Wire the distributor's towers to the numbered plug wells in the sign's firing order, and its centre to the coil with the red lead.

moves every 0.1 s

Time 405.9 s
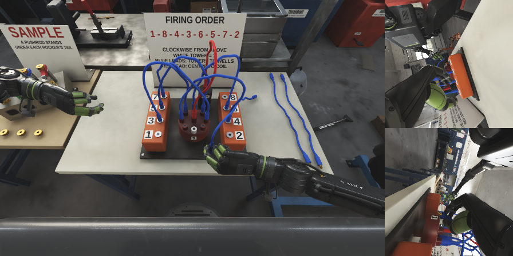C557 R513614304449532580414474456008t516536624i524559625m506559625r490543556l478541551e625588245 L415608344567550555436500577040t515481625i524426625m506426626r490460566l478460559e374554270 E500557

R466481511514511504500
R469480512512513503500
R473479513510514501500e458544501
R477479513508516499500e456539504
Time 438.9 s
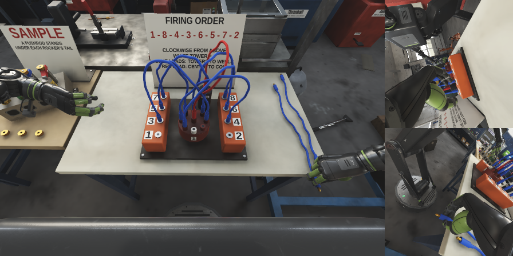C557 R606641286500600495400500499008t515534624i524557625m507558626r490541560l479540554e634547234 L415609345567550555436500577040t515481625i524426625m506426626r490460566l478460559e374554271 E500557

hold
Rr500501497l500500498
hold
Rt500511496i499495498m499493497
R500500499t500504499i500498499m500498499r500499500
Rt500499500i500501500m500501500r500499501l500500501
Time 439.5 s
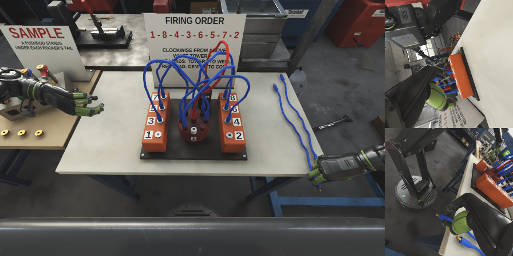C557 R606641286500600495400500499009t515533624i524557625m507559626r490541558l479540552e634547234 L415609345567550555436500577040t515481625i524426625m506426626r490460566l478460559e374554271 E500557

Rt500497500i500503500m500503500
Rt500495500i500505500m500505500r500500501
Rt500494500i500507500m500507500r500500503l500499503
Rt500497500m500505500r500500504l500499504
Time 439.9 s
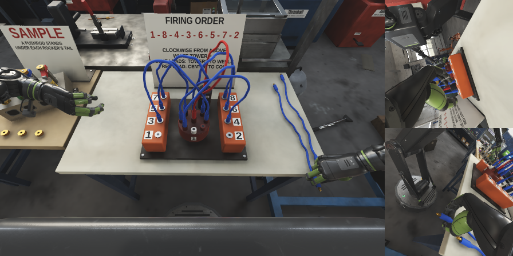C557 R606642286500600495400500499019t515529624i524562625m507564626r490540559l479540554e634547234 L415609345567550555436500577040t515481625i524426625m506426626r490460566l478460559e374554271 E500557

Rm500502500r500499503
Rt500501500r500500502l500500503
R499501499r500500502
R500502499r500500502l501500502
